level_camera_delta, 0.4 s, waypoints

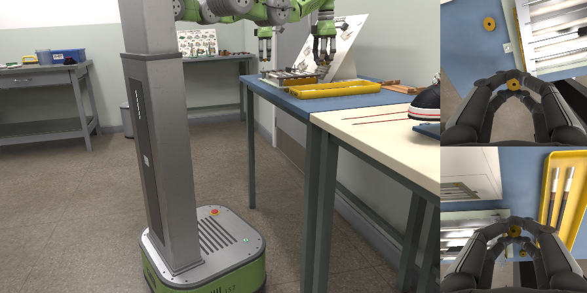R 394 133 1246, 0 100 0, 15 0 -99, 0, tips 19 -2 145, 18 4 145, -18 3 146, -18 -3 146. L 207 133 1534, 0 100 1, -8 1 -100, 0, tips 19 4 146, 18 -2 146, -18 -3 146, -18 3 146. Base. Camera 1055, -2 35 94, 100 6 0

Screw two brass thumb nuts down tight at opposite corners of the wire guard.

R494500529501404500501t500508496i500490495m500488494r500513493 L491500470499403499501t499494497i500509495m500510495r500489495 B500500500
